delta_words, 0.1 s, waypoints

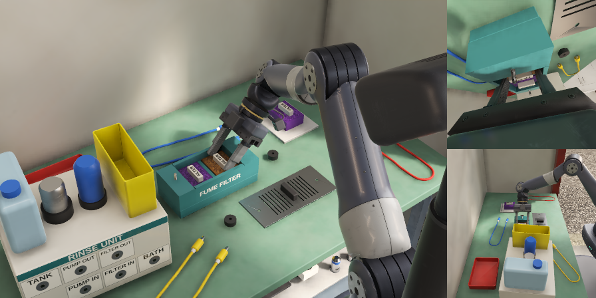R -9 959 1080, -55 74 -38, 57 0 -82, 57. Base. Camera 1037, 0 65 76, 100 0 0

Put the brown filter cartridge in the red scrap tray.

R away 1 close 39 B500500500
